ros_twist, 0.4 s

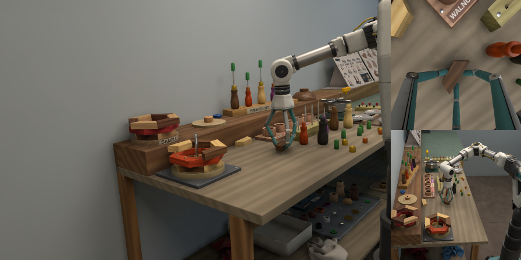R 481 -395 26, 1 -5 -100, -99 -14 0, 38, tips 0 -30 199, 20 13 198, -19 13 198. Base. Camera -88 832 403, 62 -75 -22, -78 -62 -7

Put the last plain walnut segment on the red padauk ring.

twist: {linear: {x: 0.078, y: 0.166, z: 0.093}, angular: {x: 0.00, y: 0.01, z: -0.92}}
gripper: {position: 0.023}
thumb: {thumb_x: 0.000, thumb_y: 0.000, thumb_z: 0.000}
index: {index_x: 0.004, index_y: -0.002, index_z: 0.001}
middle: {middle_x: -0.003, middle_y: -0.003, middle_z: 0.001}
cmd_vel: {linear: {x: 0.000, y: 0.000}, angular: {z: 0.000}}
